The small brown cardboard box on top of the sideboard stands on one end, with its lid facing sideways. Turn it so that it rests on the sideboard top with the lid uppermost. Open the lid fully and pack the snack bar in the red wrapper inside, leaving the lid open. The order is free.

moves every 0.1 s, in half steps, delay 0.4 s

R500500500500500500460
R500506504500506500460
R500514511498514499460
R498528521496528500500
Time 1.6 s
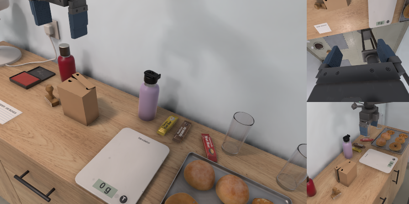C537 R456548372500600500587500450094

R497540533494540500500
R496554543494554500460
R495564550492564499461
R496568554492570499500
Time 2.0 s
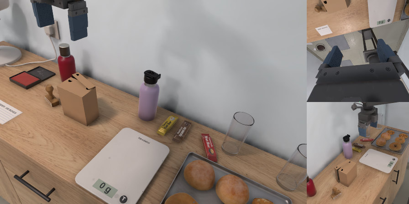C537 R456550373500600499583500444090

R494570558490572498500
R494570558490574498500
R495570556492574499500
R495570556492572499500
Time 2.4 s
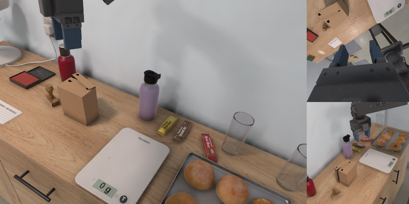C537 R456562383499600494553495415054

R494570558492572499500
R494570558492572499500
R495570556492572499500
R494564552492566499500
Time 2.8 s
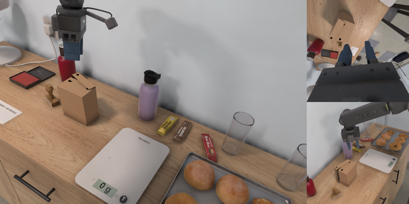C537 R454579397494599487495487401037

R495554545492558499500
R497540535494544498500
R499528523496528499500
R499516513500516500500
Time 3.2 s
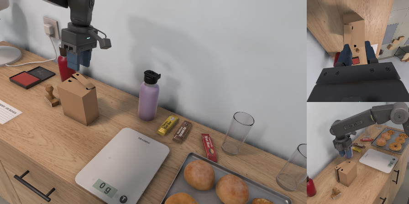C537 R453592407489598485452482414037

hold
hold
R500498500
hold
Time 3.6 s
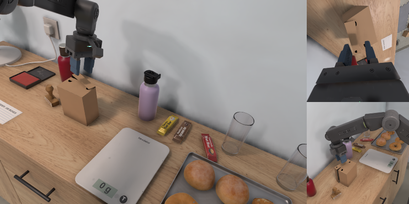C537 R452601414485598485429479433037

R500508500
R502520501500500500496
R502530501
R501532503
R501530503
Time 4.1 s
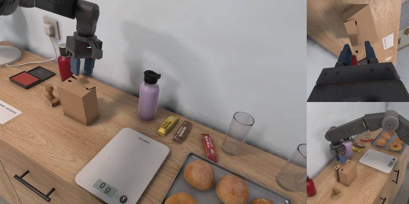C537 R452601414485598486429479433037

R502526501500500500496
R502518501
R500510500500500500496
hold
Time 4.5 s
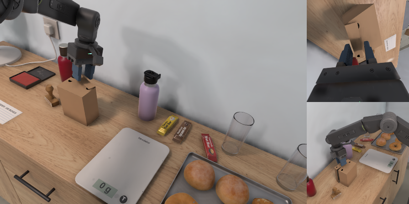C537 R453607414485598486429479433033

R500502500500500500496
hold
hold
R497488501503496499500
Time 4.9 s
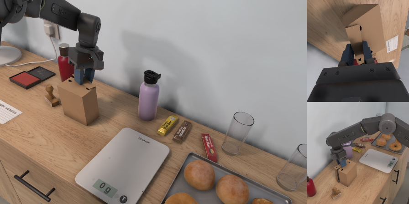C537 R453610415485598486429479433026

R495474502505490498500
R486468503515472495500
R478476502525456491500
R478480502532448491500
R484484498535446493500
R491490490538446496500
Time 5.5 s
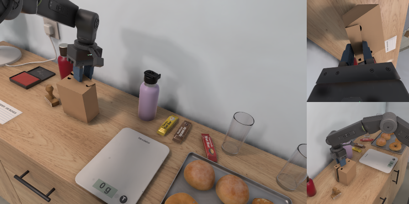C537 R452606415488599489435484425026

R498494484540448501500
R508500480541452506500
R518506477542456508500
R523512475541462510500
